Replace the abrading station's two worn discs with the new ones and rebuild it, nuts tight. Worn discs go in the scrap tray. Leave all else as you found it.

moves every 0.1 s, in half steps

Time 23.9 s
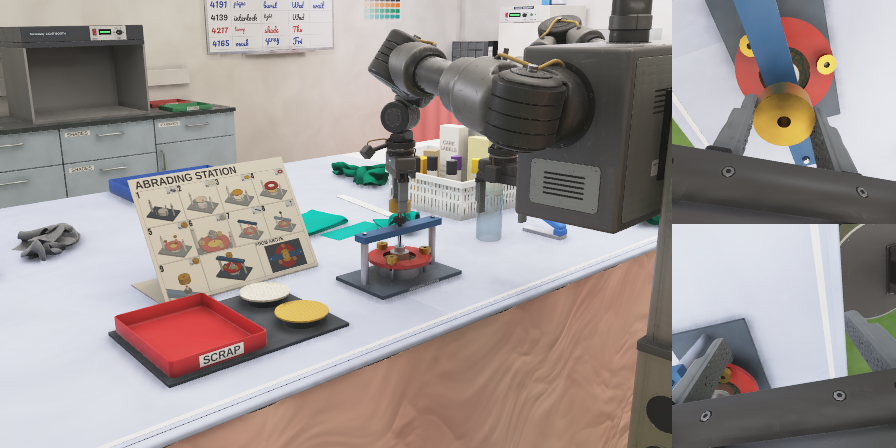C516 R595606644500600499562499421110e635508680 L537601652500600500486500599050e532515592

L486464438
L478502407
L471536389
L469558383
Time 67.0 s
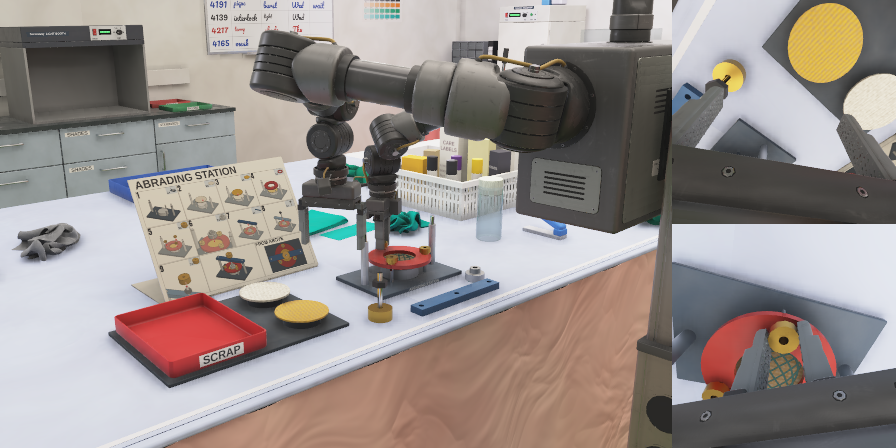C516 R528630664501600500539499592027e583537640 L498605592500600500407500537110e481513539

R498500504500374500500e503498500
R500500503500372500500e502498503
R500500503500372500500e501500502
R500500503500374500500e504500502
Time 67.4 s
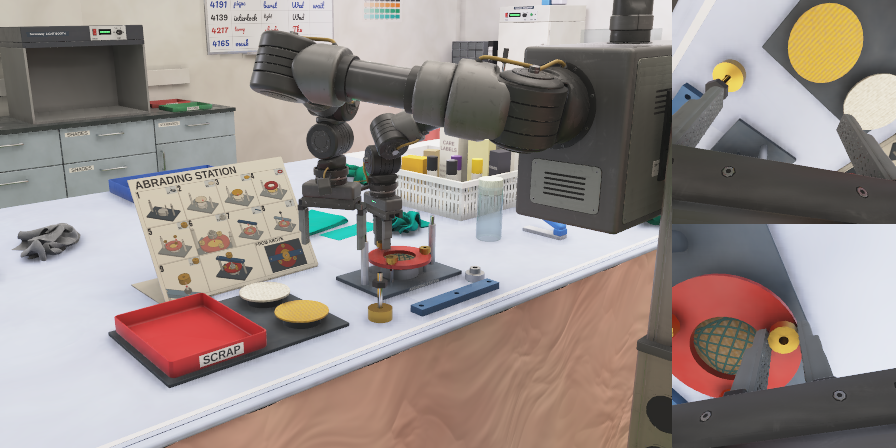C516 R528630665500600501445500584027e583536640 L498605592500600500407500537110e481513539

R498500501500374500500
R498500501500374500500e504482505
R498500501500400500500
R500500500500448500500
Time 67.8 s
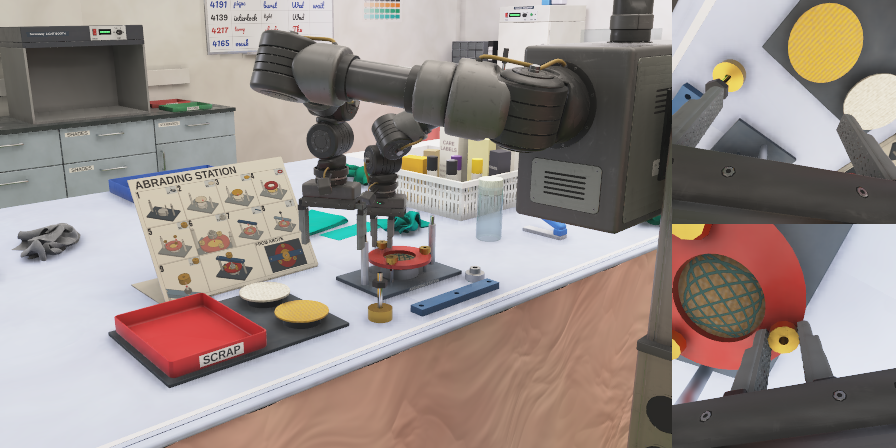C516 R528630665500600500401500517027e583534641 L498605593500600500407500537110e481513539

R500500500500484500510
hold
hold
hold
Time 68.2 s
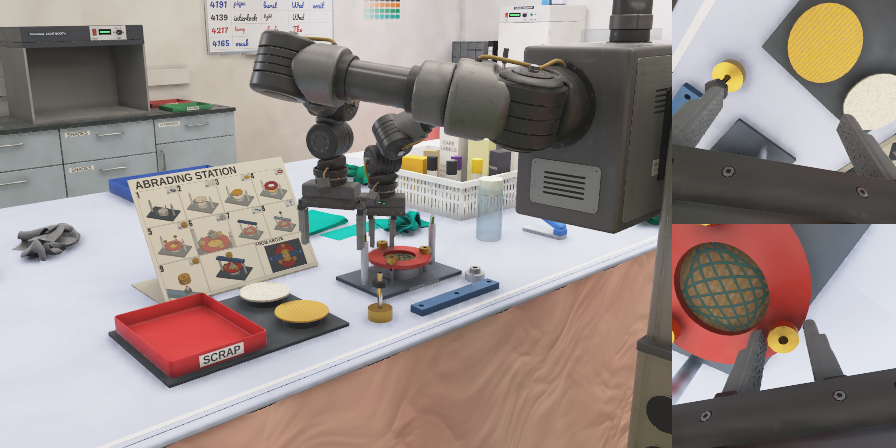C516 R527629665500600500400499510037e584533641 L498606593500600500407500537110e481513539

R500500500500526500500
R500500500500572500500
R500500500500610500500
R500500500500624500500
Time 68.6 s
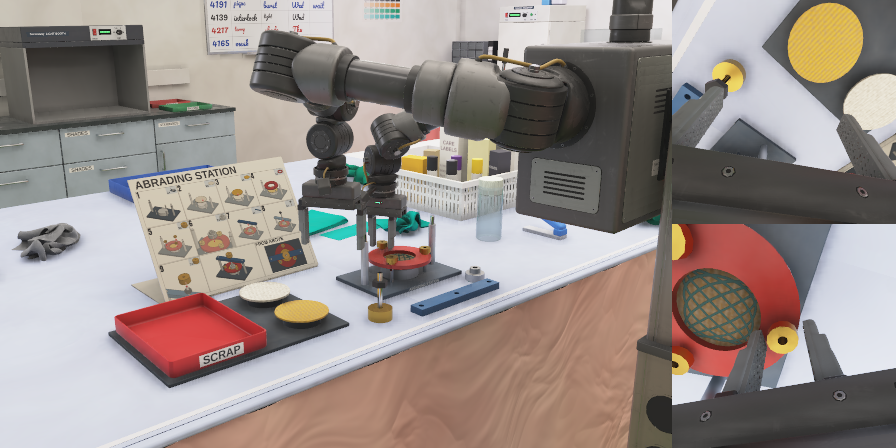C516 R527630665500600501413499550037e583536640 L498605593500600500407500537110e481513539

R500500500500624500500e490538473
R502500499500624500500
R502500499500626500500e496520481
R502500499500626500500e499504496
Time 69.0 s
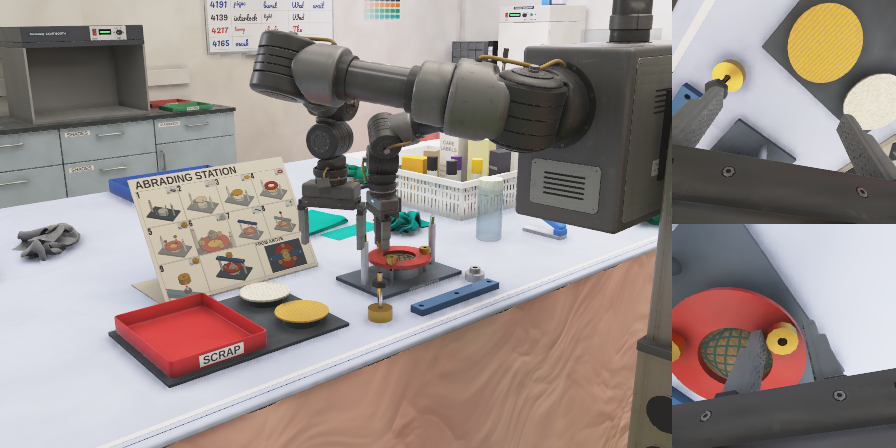C516 R527630665500600500483500599037e581542635 L498606593501600500407500537110e481513539

R501500502500624500500e501498502
R501500502500624500500e501498502
R500500500500624500500e497500500
R500498500500626500500e497500500
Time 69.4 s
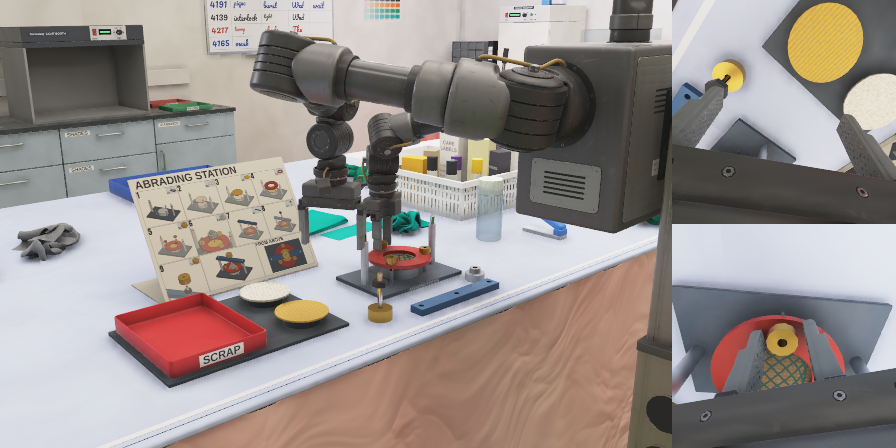C516 R528630665500600500555500583037e582542636 L498605593500600500407500537110e481513539

R500498500500626500500e501498502
R500500500500624500500e501498502
R502500499500624500500e500500500
R502500499500624500500e498500501
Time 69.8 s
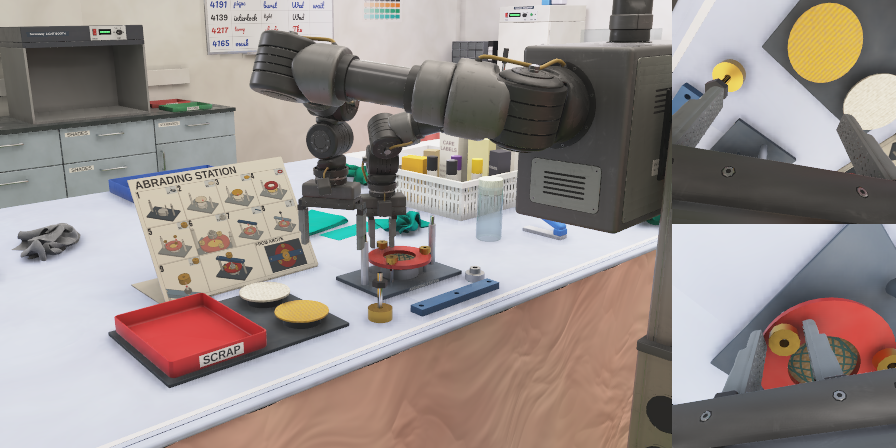C516 R528630665500600500600500501037e582542636 L498605593500600500407500537110e481513539

R500500500500626500500e499502498
R500500500499626498500e499500498
R500500500499626498500e499500498
R500498500500626500500e500500500
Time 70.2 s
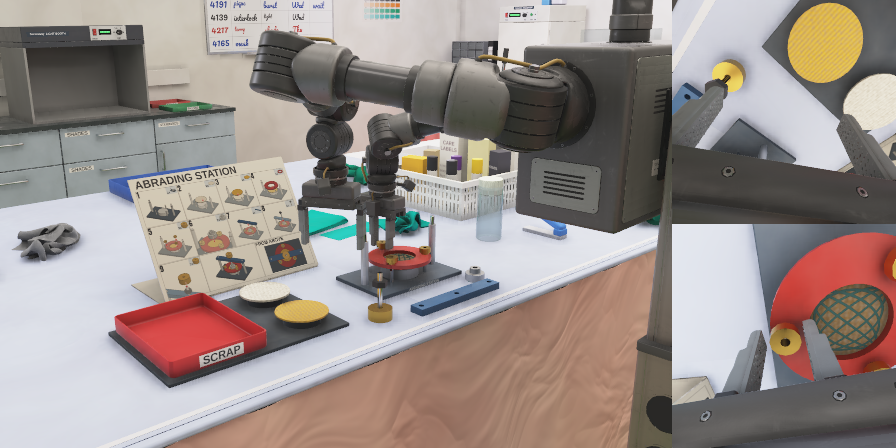C516 R528630665500600499564499424037e581542635 L498606593500600500407500537110e481513539

R500500500500626500500e501500502
R503500500500626500500e502500503
R503500500500624500500e500502503
R500498500500626500500e501500502
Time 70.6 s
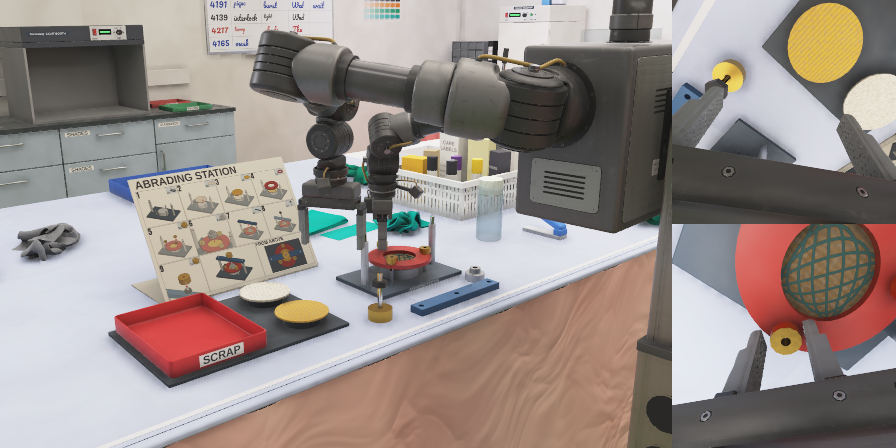C516 R528630665500600499483499401037e582542636 L498606593500600500407500537110e481513539

R500500500500600500500e498500501
R500500500500552500500
hold
hold
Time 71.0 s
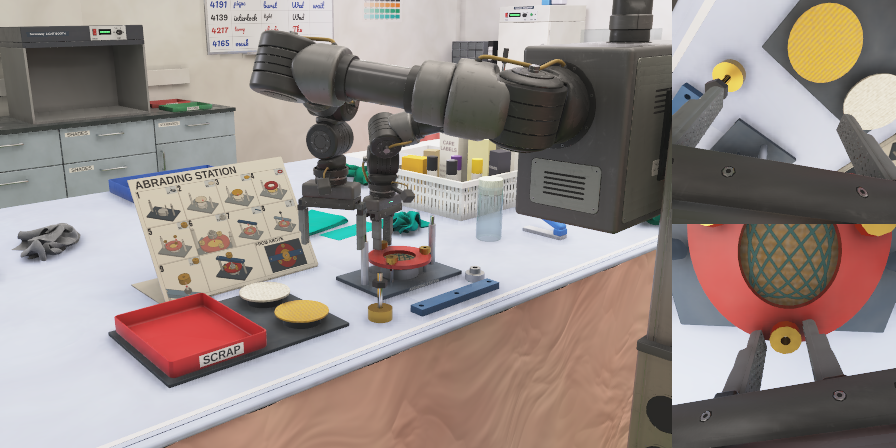C516 R528630665500600500442499419037e582542636 L498605593500600500407500537110e481513539

R500498500500500500478
hold
hold
R500500500
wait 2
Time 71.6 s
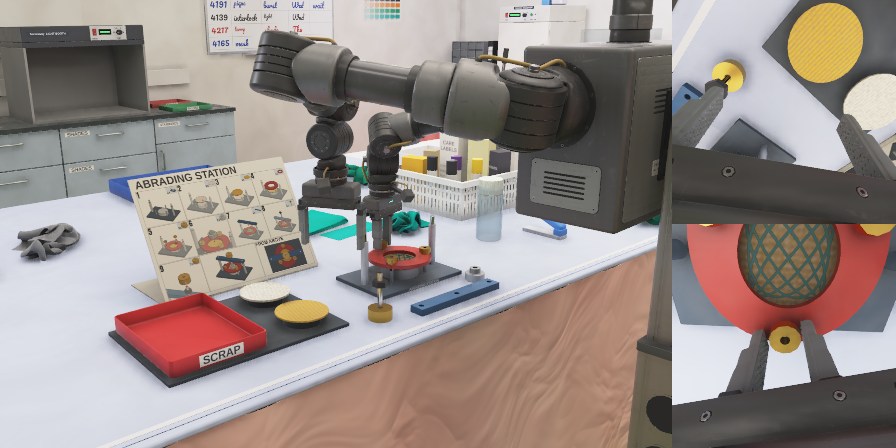C516 R527630665499600499442499419026e581542635 L498606593500600500407500537110e481513539

hold
hold
R501500502500492500500
R501500502500452500500
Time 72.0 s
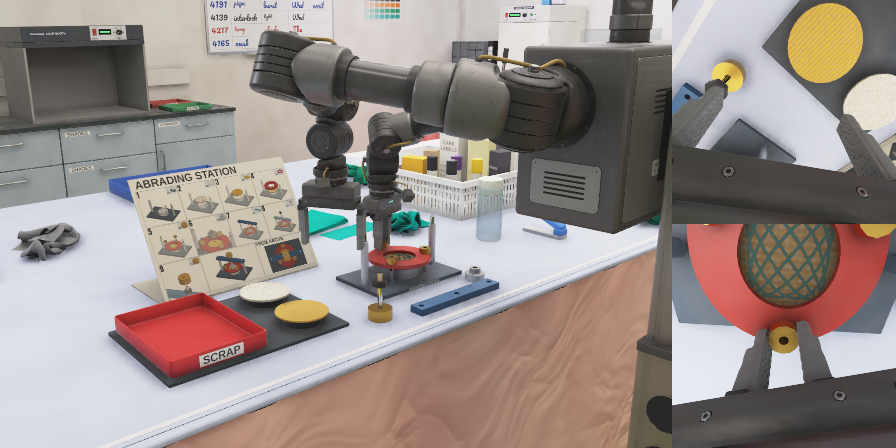C516 R527630665499600499443499418025e582542635 L498605592500600500407500537110e481513539

R501500502502406499500
R501500502502380499500
R501500502500374500500e505474516
R502500503500376500500e502486509
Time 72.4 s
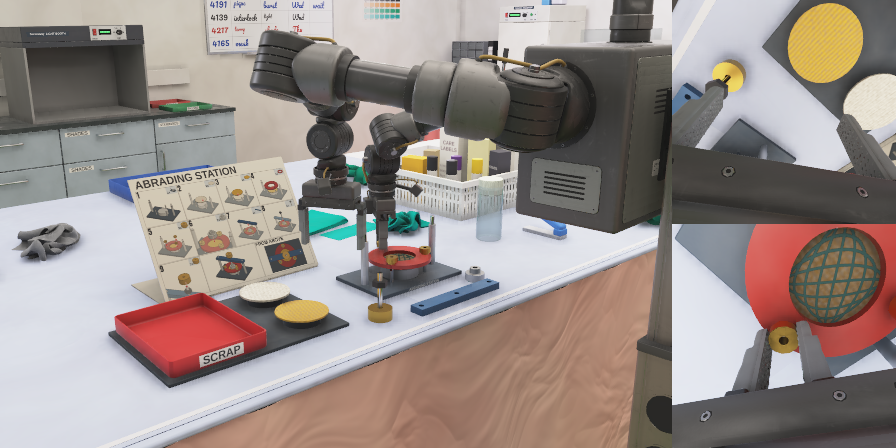C516 R527629664500600499512499401025e583537639 L498605592500600500407500537110e481513539

R502500503502374499500e501494502
R502500503501374502500e501498504
R502500503500374500500e502500499
R502500503500372500500e500502497
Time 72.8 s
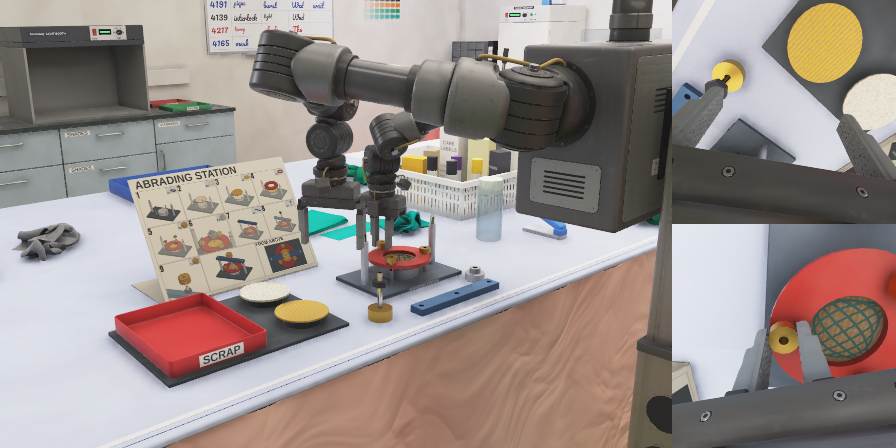C516 R527629664500600499589500455025e583536640 L498605592500600500407500537110e481513539

R501500504501374502500e500500503
R501500504501374502500e501498504
R501500504501376502500e502500503
R501500504501374502500e500500503
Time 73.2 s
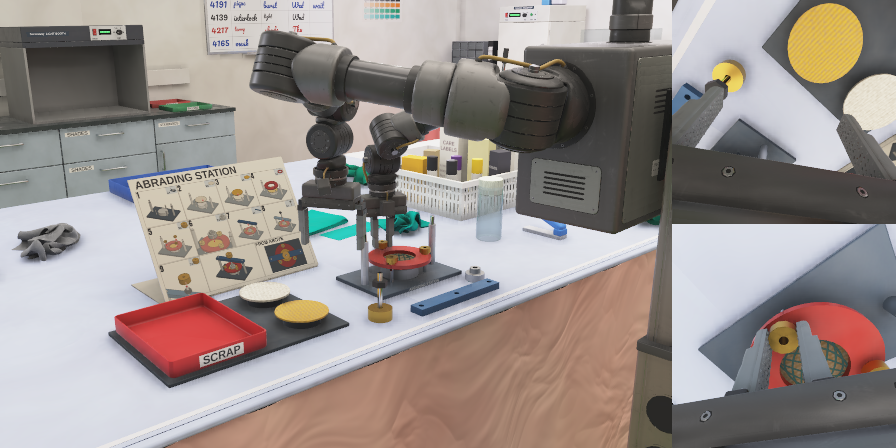C516 R528629664500600500592500539025e583536640 L498606592501600500407500537110e481513539

R501500504501374502500e500500503
R499500506501374502500e500498503
R498500504501374502500e500498503
R498500504501374502500e500500503
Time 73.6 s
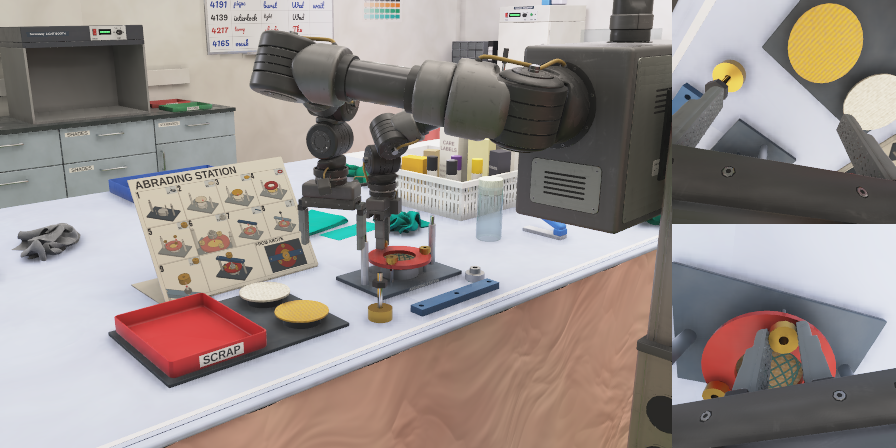C516 R528629664500600500529500596025e583536640 L498605592500600500407500537110e481513539

R498500504500374500500e502500499
R500500503498374501500e502500503
R500500503498372501500e502500503
R500500503498374501500e500500503
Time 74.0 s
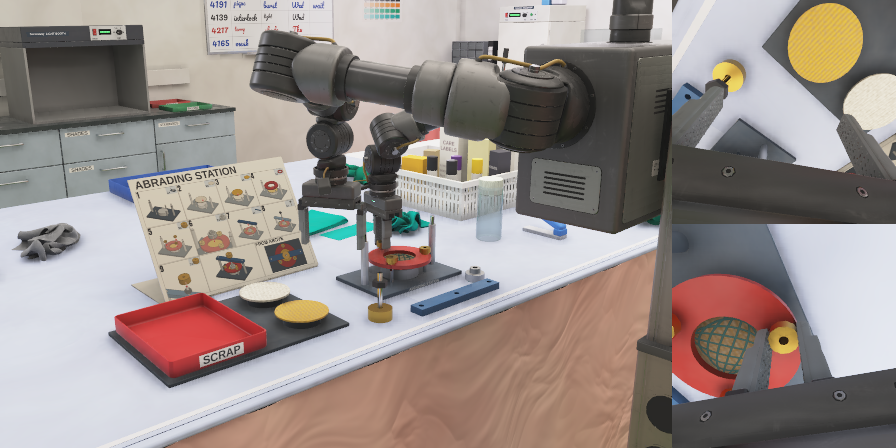C516 R528629665500600500446500584025e583536640 L498605592500600500407500537110e481513539

R500500503500374500500e503498500
R498500501500372500500e501492502
R498500501500382500500
R500500500500422500500
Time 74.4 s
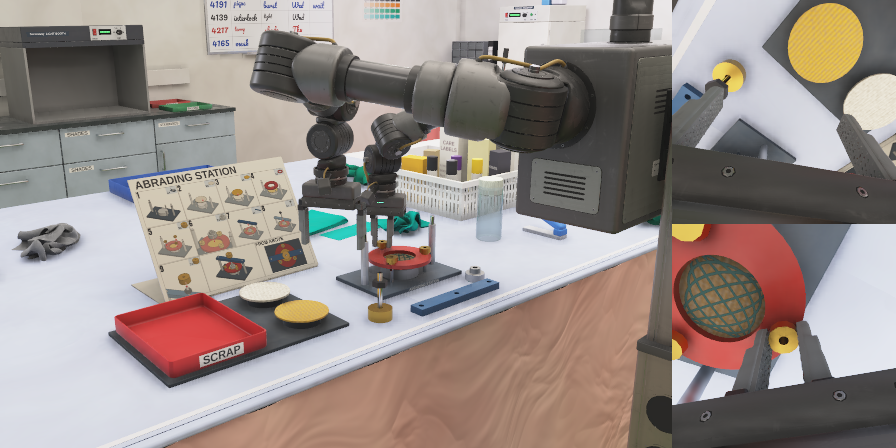C516 R528629665500600500401500517025e583534641 L498605592500600500407500537110e481513539

R501500502500466500512
hold
hold
hold
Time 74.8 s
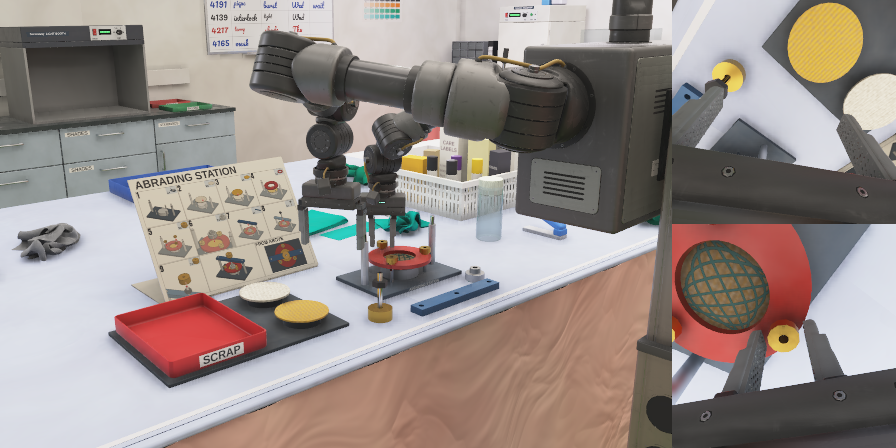C516 R528629665500600500400500510037e584533641 L498606593500600500407500537110e481513539

R499500498500508500500
R499500498500548500500
R499500498500594500500
R500500500500620500500e493538480
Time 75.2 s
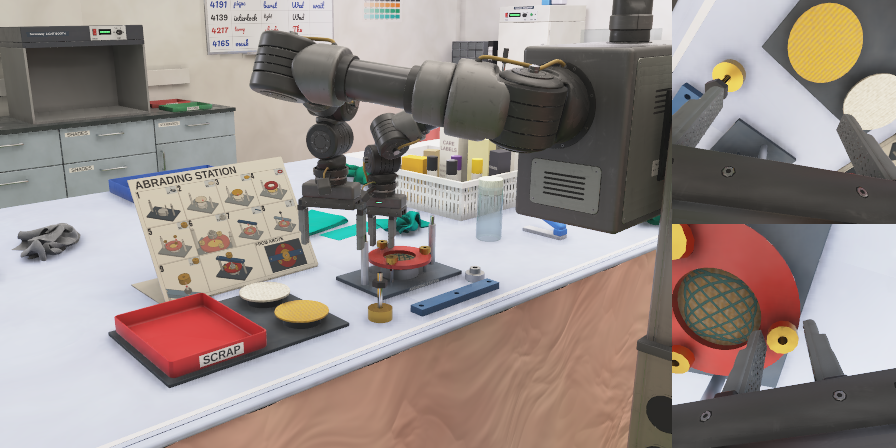C516 R528629665500600500408500540037e583535640 L498605593500600500407500537110e481513539

R500500500500626500500
R502500499500626500500
R502500499500626500500e492516486
R502500499500624500500e498504497
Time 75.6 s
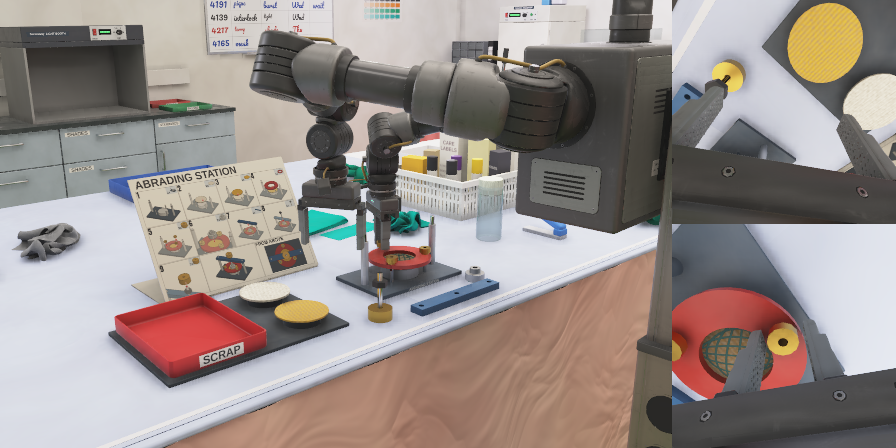C516 R527629665500600500483500599037e581542636 L498606592501600500407500537110e481513539

R501498502500624500500e501496504
R500500500500624500500e501498502
R500500500500624500500e500500500
R500500500500626500500e499502498
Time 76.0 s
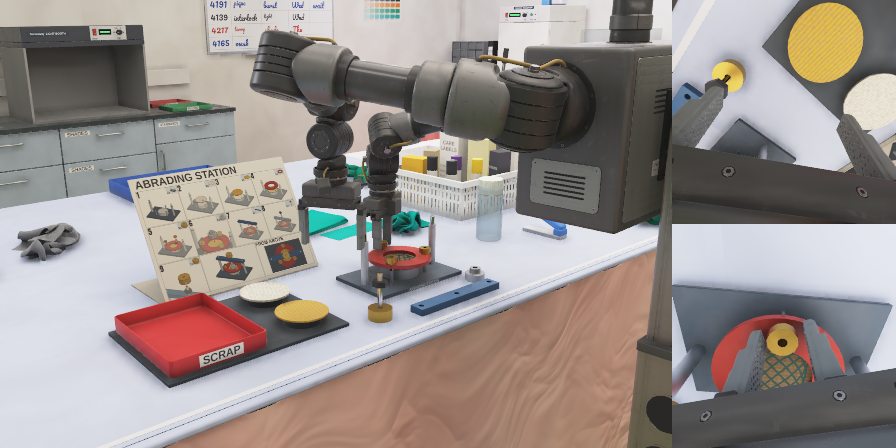C516 R528629665500600500555500583037e582542636 L498606593500600500407500537110e481513539

R500498500500626500500e499500498
R502500499500624500500e502498503
R502500499500626500500e502498503
R501500502500624500500e498500501
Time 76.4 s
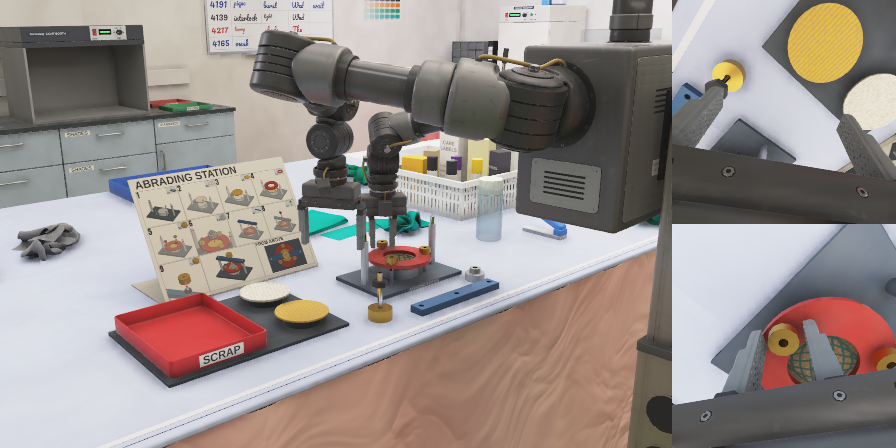C516 R528629665500600500600500500037e582542636 L498606593500600500407500537110e481513539

R500498500500626500500e498502497
R500498500499626498500e498500497
R500500497499624498500e499498498
R500500500500626500500e500500500
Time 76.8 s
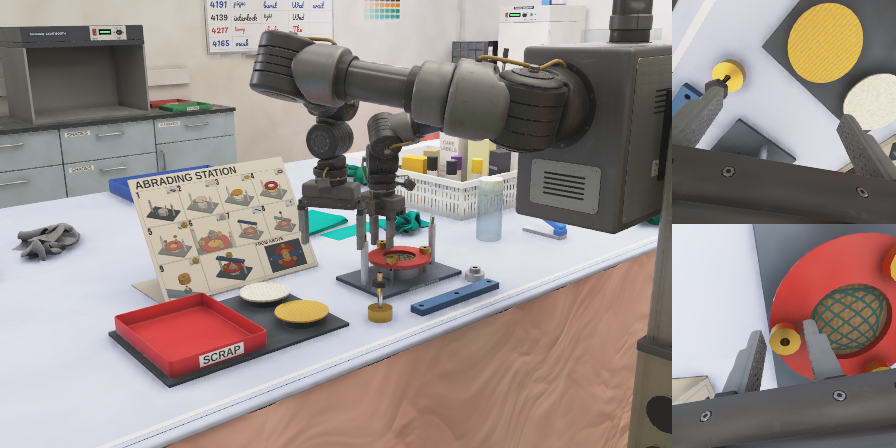C516 R528629665500600500572499431037e581542636 L498606593501600500407500537110e481513539

R500500500500626500500e500498503
R501500502500624500500e502498503
R501498502500626500500e500498503
R500500500500624500500e499502498
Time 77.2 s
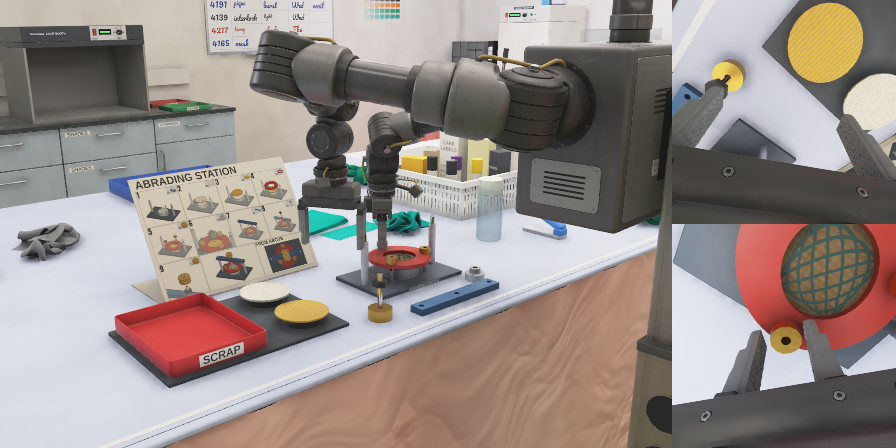C516 R528629665500600500482500402037e582541636 L498606593500600500407500537110e481513539

R500500500500616500500e500500500
R502500499500576500500
hold
R500500500500506500500
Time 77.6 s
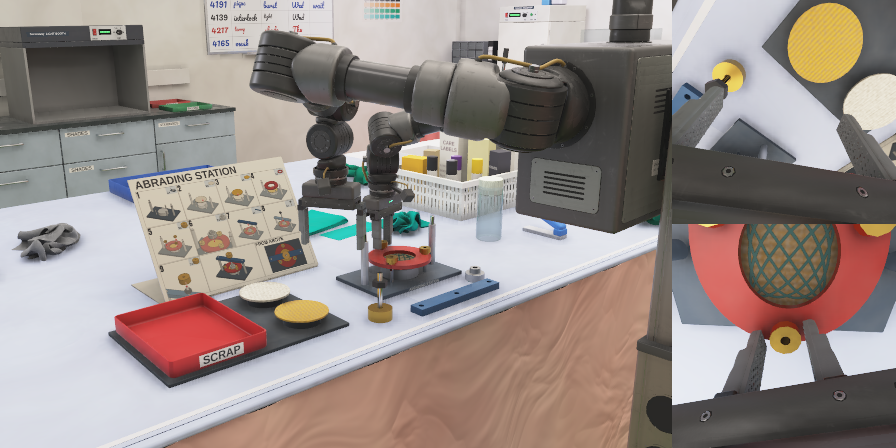C516 R528629665500600500442500419037e582542636 L498606593500600500407500537110e481513539

hold
hold
hold
R500500500500500500477
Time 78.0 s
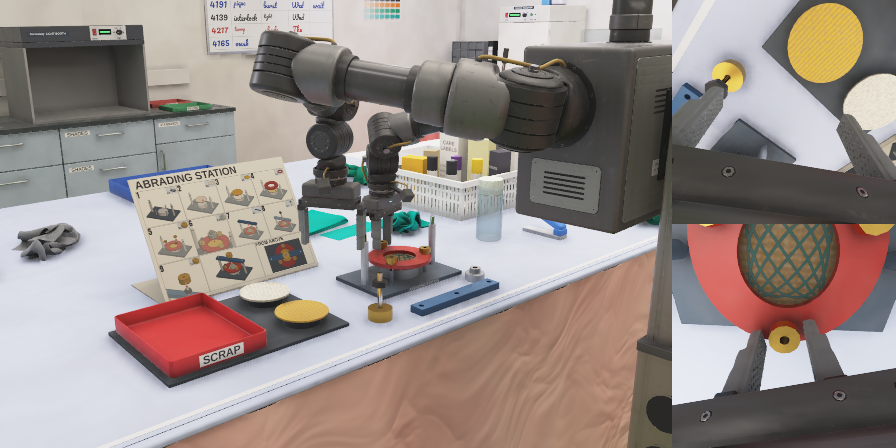C516 R527629665500600500441500419037e581542635 L498606593501600500407500537110e481513539

hold
hold
hold
R503500500500474500500
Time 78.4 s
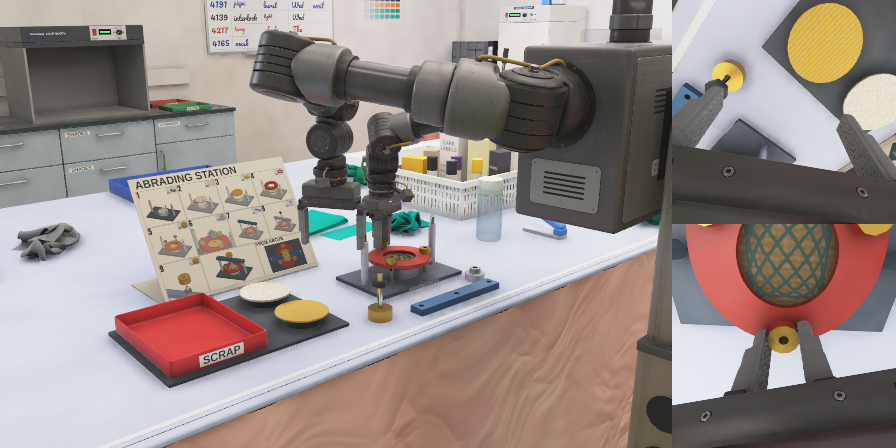C516 R527629665500600500442500418027e581542635 L498606592500600500407500537110e481513539

R501500502500426500500
R501500502500388500500
R503500500500372500500
R504500502500370500500e506480515
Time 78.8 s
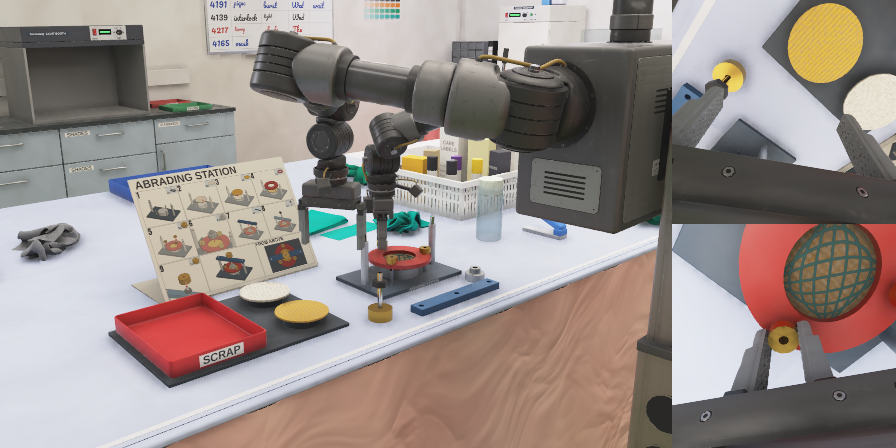C516 R527629664500600500502500400027e583537639 L498605592500600500407500537110e481513539

R502500503500370500500e501494504
R502500503500372500500e500500500
R502500503500370500500e499500498
R502500503500370500500e499502498
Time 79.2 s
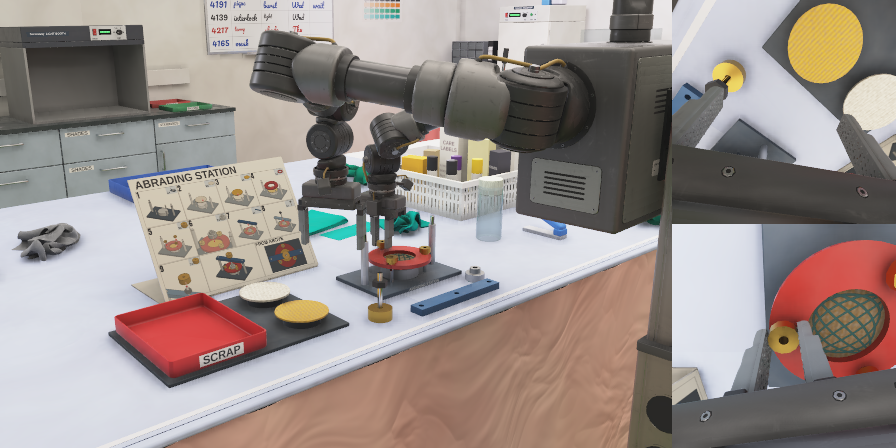C516 R527629664500600499585500448027e583536640 L498605592500600500407500537110e481513539

R501500504500370500500e500502497
R501500504500370500500e502498499
R501500504501370502500e498502501
R501500504501370502500e501502502
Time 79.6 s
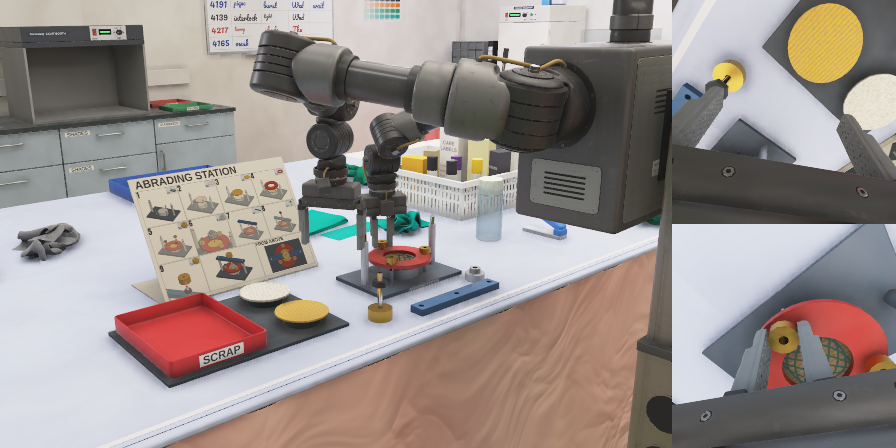C516 R528629664500600499597500523027e583536640 L498605592500600500407500537110e481513539

R499500506501370502500e501500502
R499500506501372502500e501498502
R499500506501372502500e501500502
R498500504501372502500e502498503
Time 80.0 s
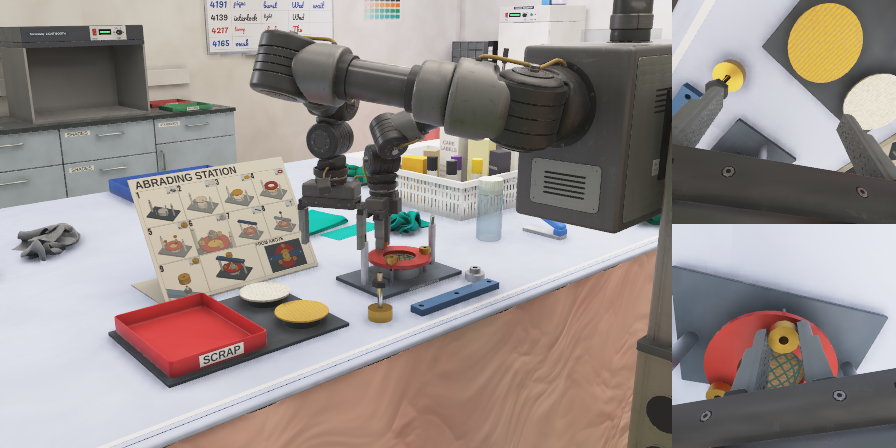C516 R528629664501600500533500594027e583536640 L498605592500600500407500537110e481513539

R498500504501370502500e501498504
R498500504498370501500e501500502
R498500504498370501500e501500502
R498500501500372500500e502500499
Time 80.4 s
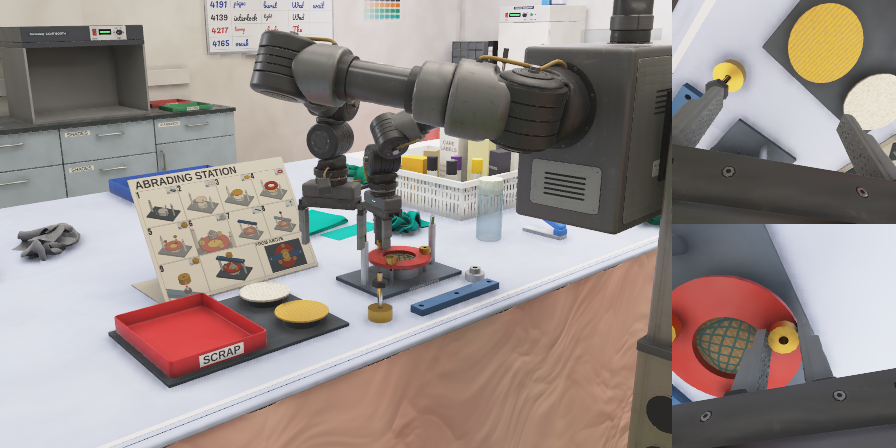C516 R528629665500600500447500585027e583536640 L498605592500600500407500537110e481513539

R498500501500368500500e502500499
R498498501500396500500
R500496500500446500500
R500494500
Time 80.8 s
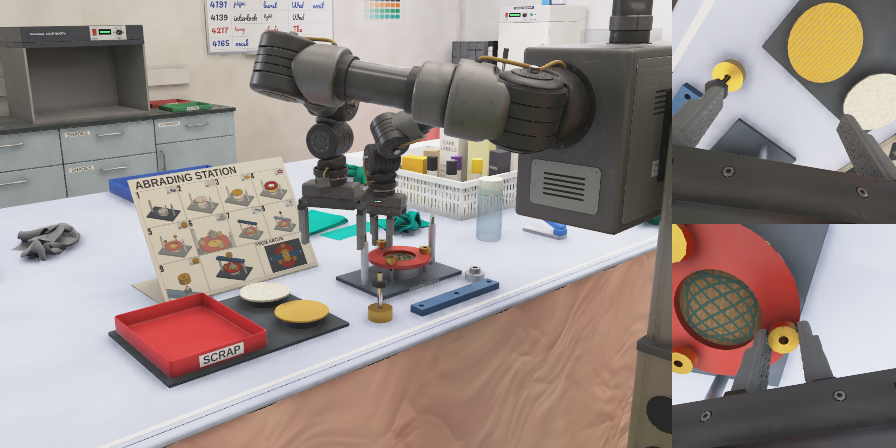C516 R528629665500600500409500542027e583535640 L498605593501600500407500537110e481513539

hold
hold
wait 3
R502476499500516500500
R505456494500536500500
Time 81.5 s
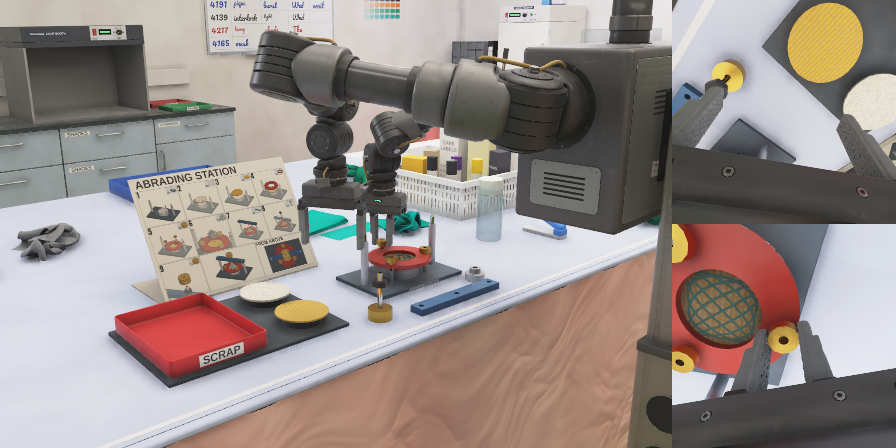C516 R528627665500600500411500545027e583533641 L498606593501600500407500537110e481513539

R526460468500572500500
R553484438500598500500
R568496417500614500500
R571500414498614501500
